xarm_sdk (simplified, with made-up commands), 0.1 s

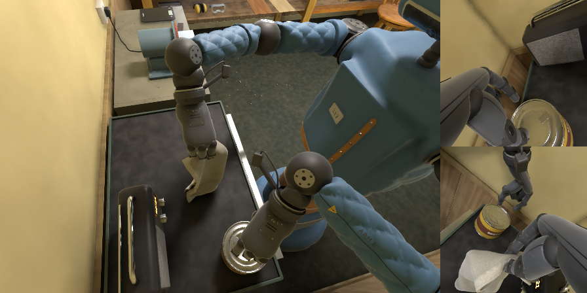R 596 38 222, 0 2 -100, 0 100 2, 0, tips 15 38 124, 24 56 125, 6 45 64, -14 43 57. L 541 249 163, 0 -1 -100, -76 -64 1, 28, tips 17 -16 123, 26 -77 125, 6 -44 75, -13 -41 67. Camera 644 303 670, -17 -51 -84, -97 25 4
right.set_servo_cartesian([595.9, 38.4, 221.9, 178.6, 0.1, 179.8])
right.set_gripper_position(0)
right.move_thumb(15.1, 38.1, 124.1)
right.move_index(24.2, 55.6, 125.4)
right.move_middle(5.6, 44.7, 63.6)
right.move_ring(-13.5, 42.6, 56.6)
left.set_servo_cartesian([541.3, 249.4, 163.0, 179.7, -0.2, -49.9])
left.set_gripper_position(251)
left.move_thumb(17.0, -15.6, 123.3)
left.move_index(26.3, -77.1, 124.9)
left.move_middle(5.6, -43.9, 74.7)
left.move_ring(-13.1, -40.6, 66.8)

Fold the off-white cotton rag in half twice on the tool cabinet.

right.set_servo_cartesian([596.1, 15.6, 211.0, 178.5, 0.0, 179.9])
right.set_gripper_position(1)
right.move_thumb(18.5, 54.0, 118.9)
right.move_index(23.4, 40.7, 119.5)
right.move_ring(-13.4, 42.6, 56.5)
left.set_servo_cartesian([541.4, 248.9, 163.0, 179.7, -0.2, -49.9])
left.move_thumb(17.0, -15.7, 123.3)
left.move_index(26.4, -77.5, 125.0)
left.move_middle(5.6, -43.9, 74.9)
left.move_ring(-13.2, -40.7, 67.0)
